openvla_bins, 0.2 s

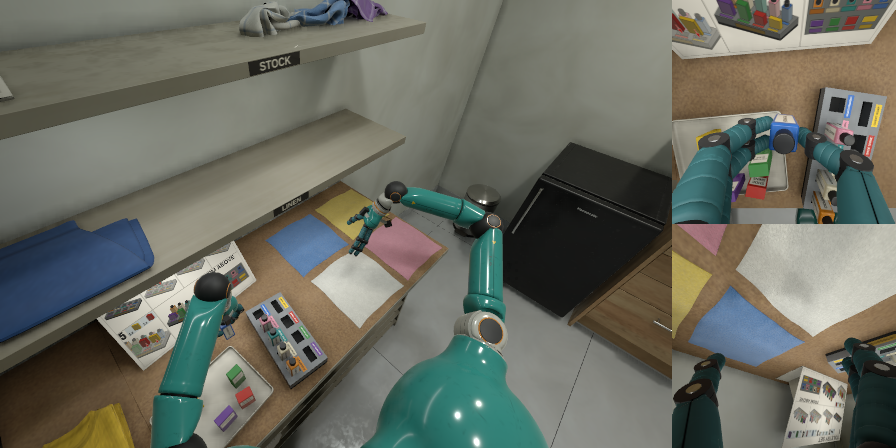R 59 43 1090, -56 62 55, 7 70 -71, 126, tips 0 -75 146, 12 74 147, -12 74 147. L -307 278 830, -18 59 79, 73 -45 51, 23, tips 0 20 145, 12 -19 147, -12 -20 147. Base. Camera 949, 5 -71 -70

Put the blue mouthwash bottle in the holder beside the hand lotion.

128 128 128 128 128 128 255 128 128 128 128 128 128 128 128 128 146 109 149 127 133 132 17 128 128 128 128 128 128 128 128 128 128 128 128
